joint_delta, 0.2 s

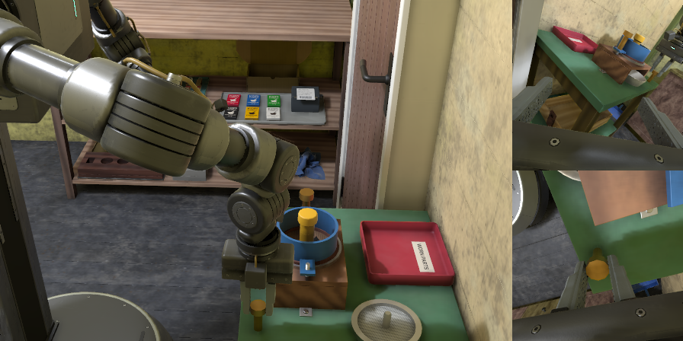R joints 88 36 -124 97 -55 -5 -117, 497 -307 53, 0 0 -100, 100 -7 0, 27. L joints 2 43 -52 102 8 12 -138, 443 145 61, 67 -74 -9, -71 -67 22, 110. Torso joints 705. Camera 525 -1077 793, -3 85 -52, 100 4 0

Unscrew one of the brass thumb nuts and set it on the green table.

R498500499499502500498473
